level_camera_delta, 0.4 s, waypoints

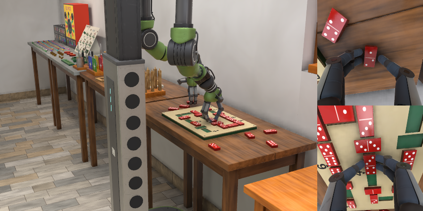R 245 619 1832, 0 100 0, -89 0 -45, 23, tips 0 -20 145, 12 19 146, -12 19 146. L 176 633 2205, 0 100 0, -16 0 99, 36, tips 0 27 145, 12 -26 147, -12 -26 147. Base. Camera 1452, -1 29 96, 100 2 0

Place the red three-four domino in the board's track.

R500501500500500500502t500498500i500502500m500502500 L500500500500500500489t500495500i500505500m500505500 B500500500
